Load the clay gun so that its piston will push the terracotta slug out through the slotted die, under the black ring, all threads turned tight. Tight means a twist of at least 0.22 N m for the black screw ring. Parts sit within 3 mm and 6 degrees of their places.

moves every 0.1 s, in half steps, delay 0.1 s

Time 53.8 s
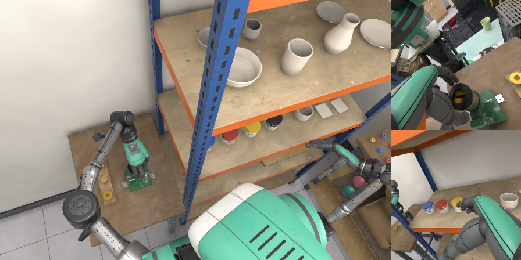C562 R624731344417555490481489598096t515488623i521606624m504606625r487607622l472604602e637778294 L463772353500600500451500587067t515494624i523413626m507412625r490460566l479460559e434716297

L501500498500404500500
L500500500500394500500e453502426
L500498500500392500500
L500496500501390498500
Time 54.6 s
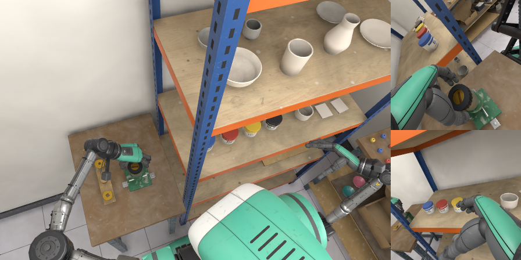C562 R624731344417555490481489597096t515488623i521606624m504606625r487607622l472604602e637778294 L463772353499600500407499463067t515494624i523413626m507412625r490460566l478461560e419716264

L501498503501400498500e491488440
L500498500501404498500
L502498501502410501500
L501498503500412500500
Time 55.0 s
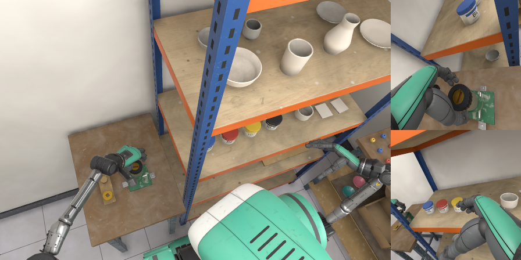C562 R624731344417555490481489598096t515488623i521606624m504606625r487607622l472604602e637778294 L463772353500600500453500412067t515494624i523413626m507412625r490460566l478461560e418714255

L499500502500410500500
L499500502500406500500
L499500502500400500500
L498500504500394500500
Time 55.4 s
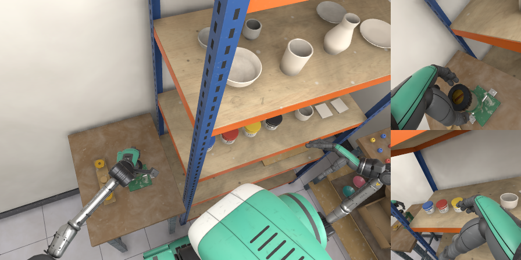C562 R624731344417555490481489597096t515488623i521606624m504606625r487607622l472604602e637778294 L464772353500600500515500401067t515494624i523413626m507412625r490460566l478461560e418713260

L499500502499390502500
L497500501499390502500t500496500i500503500m500503500
L498500499497394501500t500495500i500504500m500505500
L498500499497400501500t500495500i500504500m500505500e542498591
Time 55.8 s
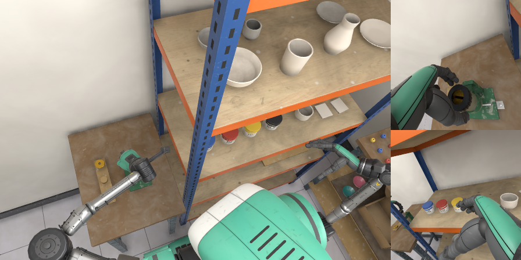C562 R624731344417555490481489598096t515488623i521606624m504606625r487607622l472604602e637778294 L463772353500600501579500439063t515492624i523415626m507414626r490460566l478461560e424712279

L501500498497416501500t500495500i500504500m500505500e539492573
L501500498497438501500t500501500i500505500m500505500e531482550
L501500498497466501500t500501500i500505500m500505500
Li500505500m500501500
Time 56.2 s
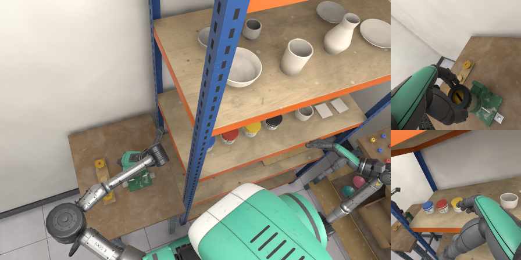C562 R624731344417555490481489598096t515488623i521606624m504606625r487607622l472604602e637778294 L463772353500600501599500488055t515490624i523420626m507419626r490460566l478461560e430710290

Lt500498500i500501500m499502499
L501498498498504499500t500491500i500503500m499505499r500499498l501499499
L503498499500520500500t501485499i499506499m499508498r500500497l501500497
L502500501500542500500t501483498i499509499m500510498r500500497l501500497
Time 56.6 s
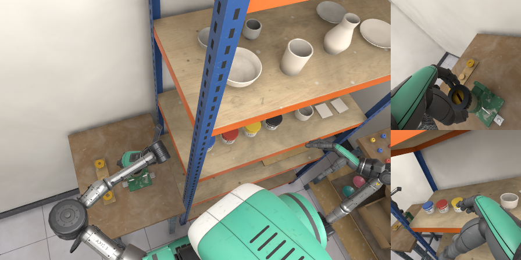C562 R624731344417555490481489598096t515488623i521606624m504606625r487607622l472604602e637778294 L463772353500600500599500487052t515488625i524421626m506420625r490460565l479461559e429710289

L500500500500574500500r500500497l501500497e467492440
L500500500501602498500t500483498i499510499m500511498r500500497
L501498498500614500500r500500497l501500498
L501500498500616500500r500500497l500500498
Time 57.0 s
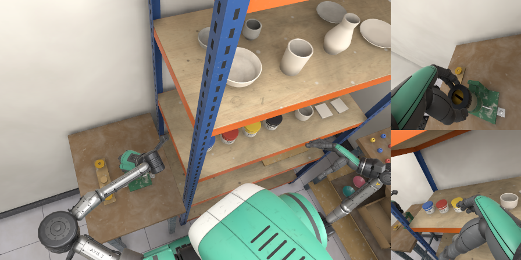C562 R624731344417555490481489597096t515488623i521606624m504606625r487607622l472604602e637778294 L463772353500600500570500428051t516488625i523422626m506421625r490460561l479461555e422710274

L501500498500616500500
L501498498503614499500r500499497l500500498
L499500497501604498500
L499500497501596498500
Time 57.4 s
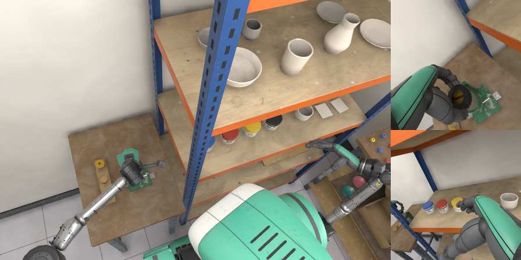C562 R624731344417555490481489598096t515488623i521606624m504606625r487607622l472604602e637778294 L464772353499600500506500400051t516488625i523423626m506421625r490460558l479461553e418714257

L498498499501592498500t499482498r500499499l500499499
L498498499501590498500
L498498499501590498500e501498522
L498498499501594498500t498482497i500509498r499499499l500499499
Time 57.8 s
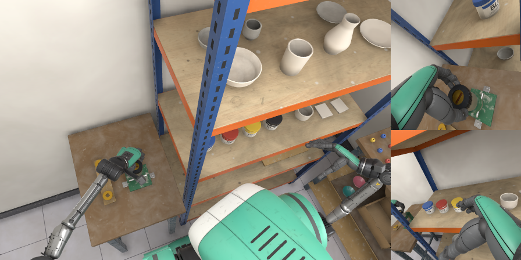C562 R624731344417555490481489598096t515488623i521606624m504606625r487607622l472604602e637778294 L464772353499600500445499417051t516488625i523423626m506421625r490459557l478460552e418715257

L498498499501598498500e509498560
L498498499499604497500
L500498500498612499500i499509499r500499499l500499499
L500498500498618499500e532506603
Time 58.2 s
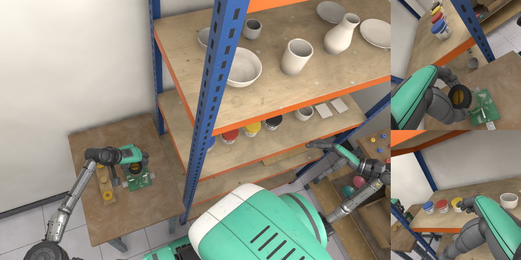C562 R624731344417555490481489597096t515488623i521606624m504606625r487607622l472604602e637778294 L463772352499600501404499472050t515487624i524422625m506421626r490458556l478459551e420716271

L500496500498618499500
L500496500498618499500e548498601
L500498500500618500500
L502496501500610500500t499491499i500504499m500505499e550490576
